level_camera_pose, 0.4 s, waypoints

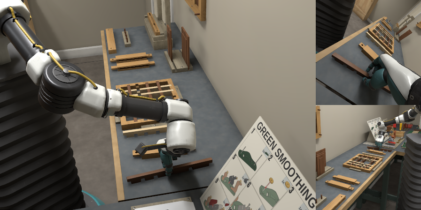R -14 773 820, 0 100 0, -26 0 96, 11, tips 15 29 124, 15 65 125, 6 43 74, -10 41 66, -22 39 60. Base. Camera 797, -3 55 83, 100 5 0
R496693455500600500474500596011t500500500i500500500m500500500r500500500l500500500 B500500500

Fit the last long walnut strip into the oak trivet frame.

R496693455500600500474500596002t500506500i501494500l500500499
